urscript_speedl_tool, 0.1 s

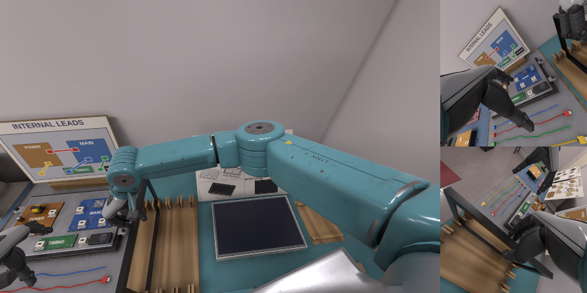R -243 515 220, 26 97 3, -96 26 -10, 34, tips 15 22 124, 23 72 126, 6 71 125. L -448 504 132, 0 100 0, 35 0 -94, 96, tips 15 12 123, 21 -106 124, 4 -106 125. Base. Head -20 45. Camera 750, 0 70 71, 100 0 0

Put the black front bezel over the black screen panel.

speedl(in_tool([0.004, 0.013, 0.055, 0.00, 0.00, 0.00]), a=5) # right
rq_move(166) # right
set_thumb([0.000, 0.000, 0.000]) # right
set_index([0.000, 0.000, 0.000]) # right
set_middle([0.000, 0.000, 0.000]) # right
speedl(in_tool([0.000, 0.000, 0.000, 0.00, 0.00, 0.00]), a=5) # left
rq_move(0) # left
set_thumb([0.000, 0.000, 0.000]) # left
set_index([0.000, 0.000, 0.000]) # left
set_middle([0.000, 0.000, 0.000]) # left
set_base([0.000, 0.000, 0.00])
set_head([0.00, 0.00])
